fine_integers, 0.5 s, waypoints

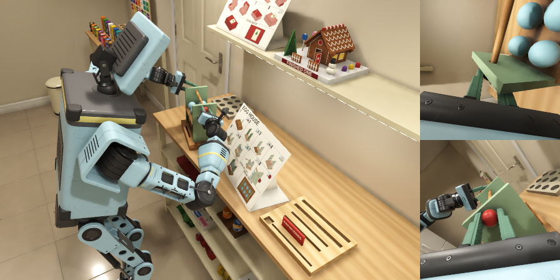R 502 142 228, 17 99 0, 86 -14 -50, 27. L 533 371 231, 89 -18 -42, -42 7 -91, 25. Base. Camera -22 -1081 999, 33 74 -58, 92 -40 1
50190,14187,22782,-14929,-7051,-9468,2745,53312,37131,23051,-14012,16932,-10881,2451,0,0,0

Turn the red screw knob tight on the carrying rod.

50184,14140,22753,-15048,-6677,-9106,3980,53364,37146,23105,-14057,16867,-10869,0,11,-22,-1
